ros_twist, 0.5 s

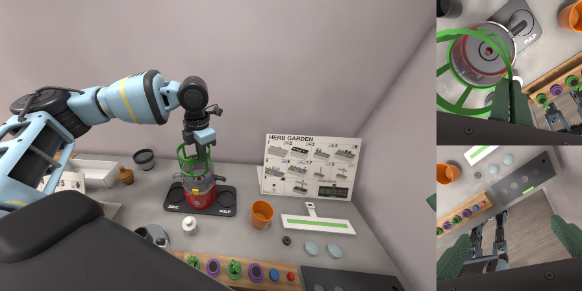R 347 -257 1245, 0 0 -100, 0 -100 0, 110. L 439 227 1097, 1 -2 -100, -52 -85 1, 4. Base. Head 23 38. Camera 130 34 1425, 72 31 -61, 40 -92 0

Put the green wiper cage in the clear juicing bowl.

right_twist: {linear: {x: 0.000, y: 0.000, z: 0.000}, angular: {x: 0.00, y: 0.00, z: 0.00}}
right_gripper: {position: 0.110}
left_twist: {linear: {x: 0.004, y: -0.010, z: -0.056}, angular: {x: 0.00, y: 0.00, z: 0.01}}
left_gripper: {position: 0.000}
cmd_vel: {linear: {x: 0.000, y: 0.000}, angular: {z: 0.000}}
head: {pan: 0.00, tilt: 0.00}
